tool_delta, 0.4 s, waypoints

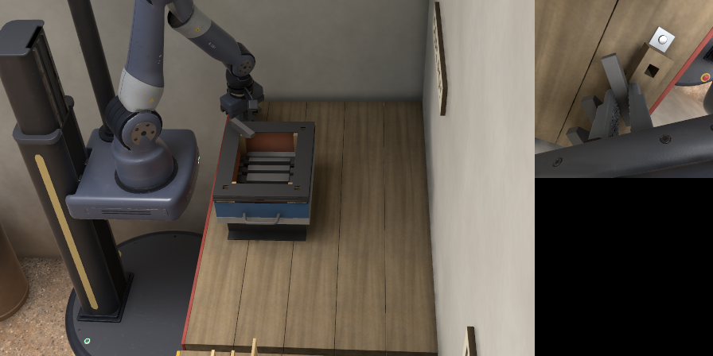R -175 1416 1666, -2 100 2, -77 0 -64, 14. Base. Camera 1465, -6 69 72, 100 8 0

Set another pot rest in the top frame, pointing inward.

R500500489500500500486 B500500500
